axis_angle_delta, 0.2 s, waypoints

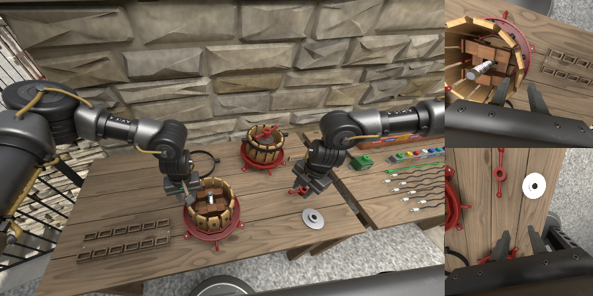R 408 -337 210, -1 0 -100, -91 -42 1, 38. L 436 85 199, 0 0 -100, -12 99 0, 38. Base. Camera 129 -10 773, 68 -8 -73, -12 -99 0

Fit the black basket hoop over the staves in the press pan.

right position: 1.2 1.9 0.0; rotation: 0.00 0.00 -1.00 16.0
left position: 0.6 0.4 1.5; rotation: 0.00 0.00 1.00 17.0
base: 0.0 0.0 0.0
